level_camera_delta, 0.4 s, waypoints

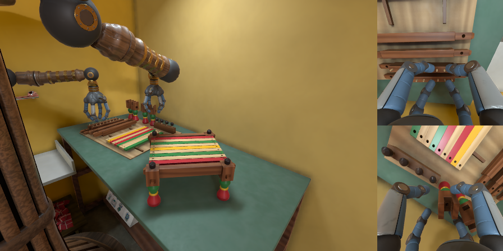R -231 384 1279, 0 100 0, -67 0 74, 77, tips 0 -48 179, 48 0 179, 0 48 179, -48 -1 179. L -587 419 1151, 0 100 0, 14 0 -99, 46, tips 0 33 179, 33 0 179, 0 -33 179, -33 0 179. Base. Camera 517, 1 37 93, 100 -3 0

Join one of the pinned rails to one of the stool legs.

R497500502501494500499t500500500i500500500m500500500r501500500 L500500500500500500501t500500500i500500500m500500500r500500500 B500500500
